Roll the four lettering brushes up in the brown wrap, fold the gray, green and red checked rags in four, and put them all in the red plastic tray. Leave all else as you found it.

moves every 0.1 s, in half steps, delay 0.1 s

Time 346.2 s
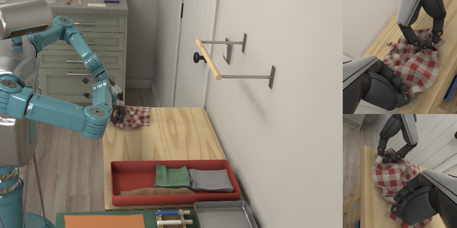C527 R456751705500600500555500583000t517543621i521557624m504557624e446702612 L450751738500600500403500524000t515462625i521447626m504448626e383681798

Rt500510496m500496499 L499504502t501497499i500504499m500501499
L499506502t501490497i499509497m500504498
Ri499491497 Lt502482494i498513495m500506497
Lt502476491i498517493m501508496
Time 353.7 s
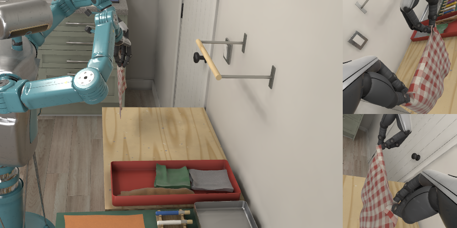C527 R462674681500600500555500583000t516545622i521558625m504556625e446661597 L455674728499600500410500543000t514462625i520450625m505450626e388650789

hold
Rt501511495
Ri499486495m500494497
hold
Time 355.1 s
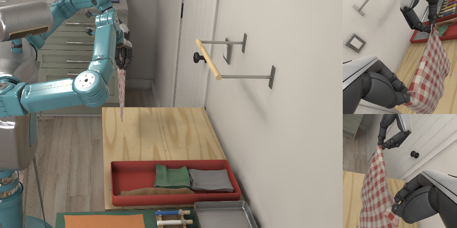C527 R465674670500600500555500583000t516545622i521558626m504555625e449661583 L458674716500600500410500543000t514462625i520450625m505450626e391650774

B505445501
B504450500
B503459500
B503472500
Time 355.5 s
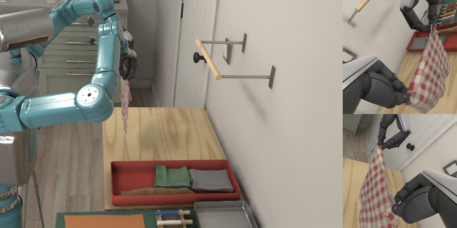C527 R470674646500600500555500583000t516545622i521558626m504555625e455661561 L464674692499600500410499543000t514462625i520450625m505450626e396650752

B502487500
hold
hold
hold
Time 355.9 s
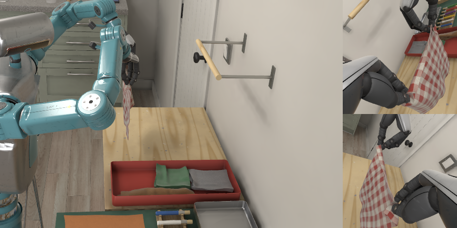C527 R472674641500600500555500583000t516545622i521558626m504555625e456661557 L465674688499600500410500543000t514462625i520450625m505450626e397650749

hold
hold
hold
R500500500 L500500500
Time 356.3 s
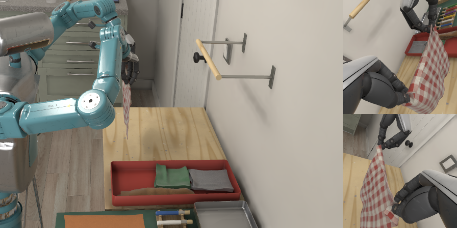C527 R472674642500600500555500583000t516545622i521558626m504555625e456661558 L465674688499600500410500543000t514462625i520450625m505450626e397650749

R500502500 L500502500
R498506499500500500500 L499506502
R498512499m501494497 L498512503
R498514499 L499514502
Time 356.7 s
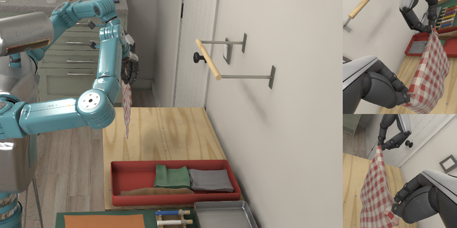C527 R471674642500600500555500583000t516545622i521557626m504555625e456661557 L464674687499600500410500543000t514462625i520450625m505450626e397650749

R498518499 L499516502
R497520498 L496520502
R496522499 L494524501
R496524499 L496526499
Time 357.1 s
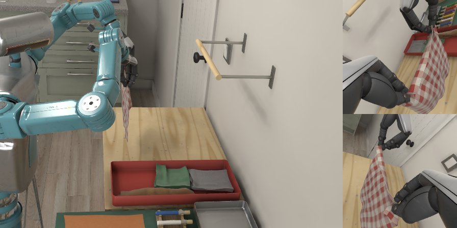C527 R470678642500600500555500583000t516545622i521557626m504555625e456663556 L464678687500600500410500543000t514462625i520450625m505450626e397652750

R496526499 L497528501
R496528499 L496530502
R497530498 L494532501
R498534499 L496536499
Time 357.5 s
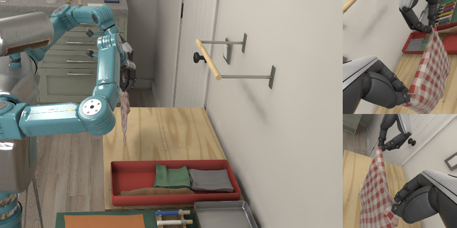C527 R469683642500600500555500583000t516545622i521557626m504555625e456666555 L463683687500600500410500543000t514462625i519450625m505450626e396655751

R502536501 L498538499
R506538502 L502540501
R513540502 L506540502e498512506
R518538502 L513540502e503510502
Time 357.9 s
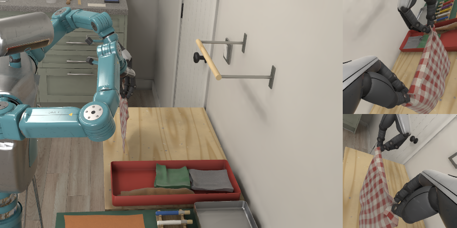C527 R470690642500600500555500583000t516545622i521557626m504555625e457671554 L463691687499600500410500543000t514462625i519450625m505450626e396658753

R522536503 L519540503e507510500
R528532502 L523538506
R531526504 L528532505
R534524503 L533528505
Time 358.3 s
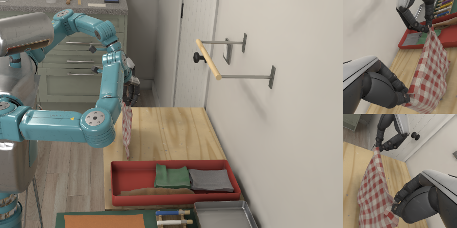C527 R475698643500600500555500583000t516545622i521557626m504555625e458675554 L467699687499600500410499543000t514462625i519450625m505450626e398660752

R537522506 L536524507
R538522504 L539524507
R537520506 L539522507
R537522506e502506508 L539522507
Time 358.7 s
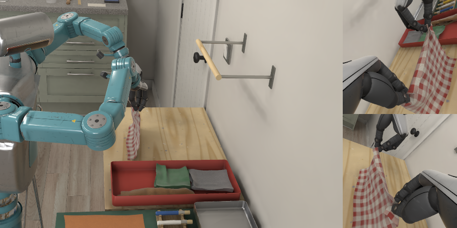C527 R483702644499600500555500583000t516545622i521557626m504555625e458678556 L475705688499600500410499543000t514462625i519450625m505450626e403662750

R537522506 L539524507
R535524505 L537524506
R534528503 L535526505
R531528504 L534528506
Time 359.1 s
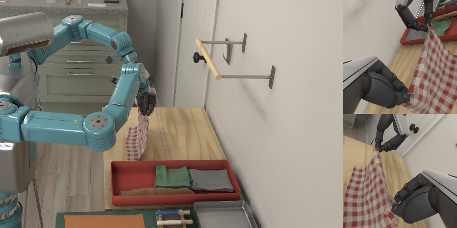C527 R491707645499600500555500583000t516545622i521557626m504555625e458681558 L483710689499600500410499543000t514462625i519450625m505450626e408664748

R531530504 L534532506
R533530505 L533532505e517508490
R531530504 L532530507
R531530504 L532530507
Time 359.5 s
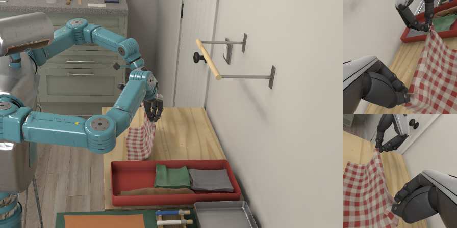C527 R498714646499600500555500583000t516545622i521557626m504555625e459684561 L490716690499600500410499543000t514462625i519450625m505450626e412666745

R531530504 L533532505
R533530505 L534532506
R530530506 L533530505
R528528505 L530530506
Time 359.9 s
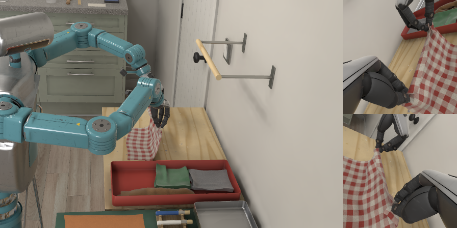C527 R504720647499600500555500583000t516545622i521557626m504555625e459687564 L497723692499600500410499543000t514462625i519450625m505450626e417670742

R528526505 L530528506
R527526503 L528526505
R525524502 L525524505
R522520503 L524522504
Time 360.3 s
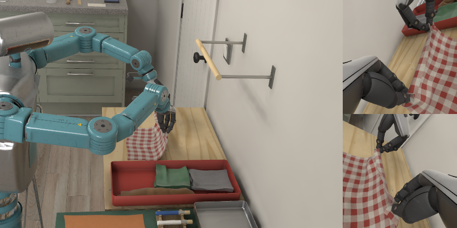C527 R510726648499600500555500583000t516545622i521557626m504555625e459689568 L503729692499600500410499543000t514462625i519450625m505450626e421674739

R522518503 L521522505
R519518503 L519520503
R516518501 L517518504
R514514500 L515514503
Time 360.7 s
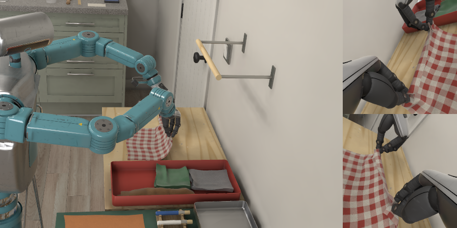C527 R515730648499600500555500583000t516545622i521557626m504555625e458691572 L508734693499600500410499543000t514462625i519450625m505450626e423677736

R513512502 L513512502
R513512502 L511512502
R512510501 L511510502e506500492
R507508500 L509508501
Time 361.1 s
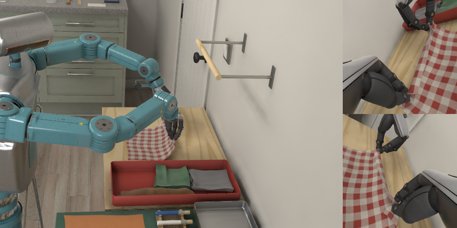C527 R518733649499600500555500583000t516545622i521557626m504555625e458691575 L511736694499600500410499543000t514462625i519450625m505450626e425678734

R504504501 L506504502
hold
hold
hold
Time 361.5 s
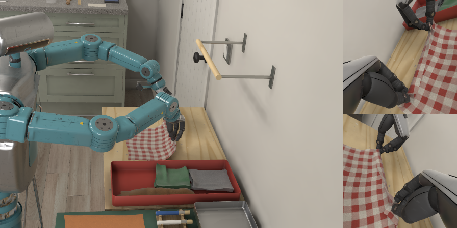C527 R518734649500600500555500583000t516545622i521557626m504555625e458691576 L512737694499600500410499543000t514462625i519450625m505450626e426678733

hold
R497500498 L497500501
R491500499 L493500500
R487500498 L488498499500502500500
R481500499 L486498500
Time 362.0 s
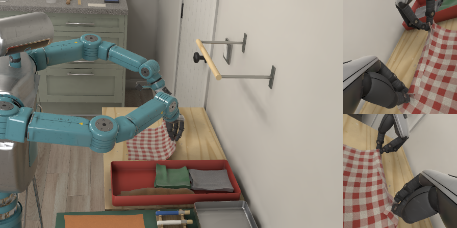C527 R517734649500600500555500583000t516545622i521557626m504555625e458692574 L511737694499600500410499543000t514462625i519450625m505450626e425678735

R477500499500502500500 L481498499
R475500498e502498475 L478498500500502500500
R471500497 L476498500
R466500497 L471500500500502500500
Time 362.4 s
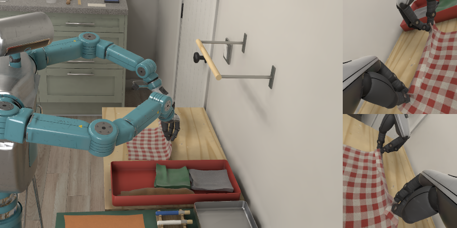C527 R512734649500600500556500583000t516545622i521557626m504555625e458692569 L507737694500600500410500544000t514462625i519450625m505450626e422677738

R462502499500502500500 L469500499500502500500
R462504499 L469502499500504500500
R463508497 L469504499
R463510497499500502500 L469506499
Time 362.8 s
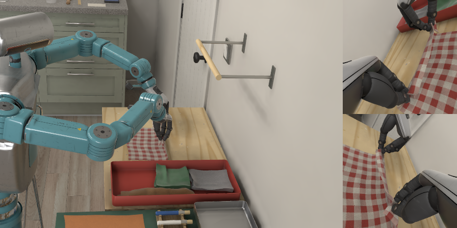C527 R504734648501600500557499582000t516545622i521557626m504555625e458694563 L500737693500600500411500546000t514462625i519450625m505450626e418677742

R463510497 L469506499500502500500e483492515
R462510499500502500500 L468508500500504500500
R462512499 L469510499
R463514497 L471512500499502502500
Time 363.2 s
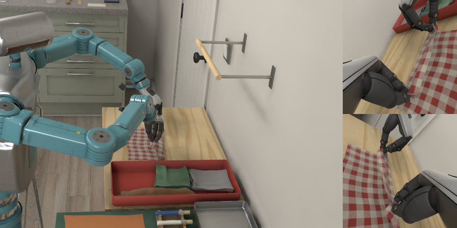C527 R496737648501600500558499582000t516545622i521557626m504555625e457696560 L493738693500600500412500547000t514462625i519450625m505450626e414676746

R465516498499500502500 L474514499
R468520498 L474516499500502500500
R469522499e496508488 L474518499
R472522498e497506491 L477518499500502500500
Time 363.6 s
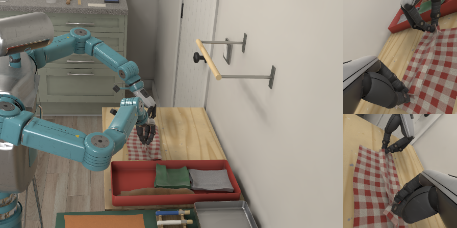C527 R489741647500600500558500581000t516545622i521557626m504555625e456698557 L488742693500600500412500548000t514462625i519450625m505450626e410677748

R477520499 L481518499
R479518498 L484516502
R484516499 L486514500499502502500
R487514498 L488510499
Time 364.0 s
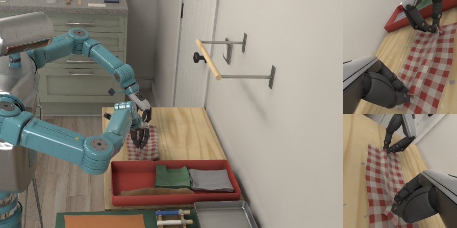C527 R483745647500600500558500581000t516545622i521557626m504555625e455700556 L484745693500600500413500549000t514462625i519450625m505450626e408679750

R489512498 L491508499
R491508499 L493508500
R496504499
hold
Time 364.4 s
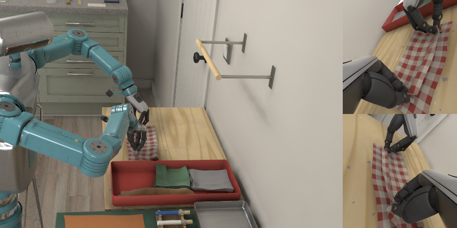C527 R481747647500600500558500581000t516545622i521557626m504555625e455701555 L482747692500600499413500549000t514462625i519450625m505450626e408679750

hold
R500502500
R500504500 L502502501
R500506500 L502504501501500498500
R500508500 L500506500
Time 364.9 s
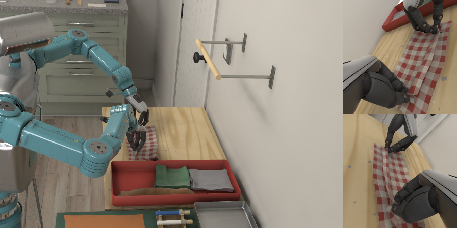C527 R481748647500600500558500581000t516545622i521557626m504555625e455702556 L482747692500600500413500549000t514462625i519450625m505450626e408680750

R500506500 L500506500
R501504498 L500504500
L500502500
hold
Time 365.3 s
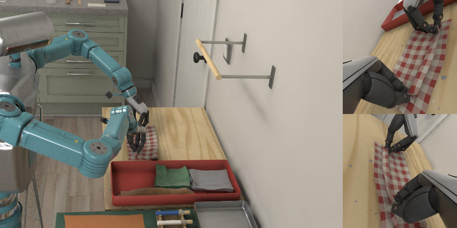C527 R481749647500600500558500581000t516545622i521557626m504555625e455702555 L482748692500600500413500549000t514462625i519450625m505450626e408680750

R500500500
hold
Li500515493m500507496
Rt501504498i499494497m500500499 Lt502486494i501507497m499500498
Rt500488502i500506499m500510500 Lt501504498i502489501m499487500
Rt499478503i500514500m500514500 Lt501516500i501481500m500480500
Rt499476502i500515500m500517500 Lt500519500i500480500m500482500
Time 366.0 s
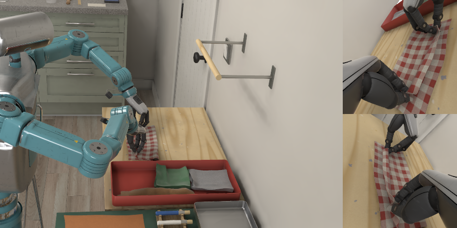C527 R481749647500600500558500581004t516540622i521559625m504559625e455702555 L482748692500600500413500549001t515461623i521446626m504444625e408680750

Rt499484501m500510500 Lt500516501i500484499m500487500
Rt500494500i500504500 Lt500507500i500493499
Li500498500
hold
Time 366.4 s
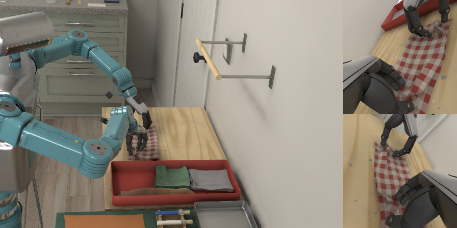C527 R481749647500600500558500581036t515521624i521572625m504572625e455702555 L482748692500600500413500549037t515479624i521427625m504428625e408680750

hold
hold
Lt500499500
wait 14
L499500502
hold
hold
hold
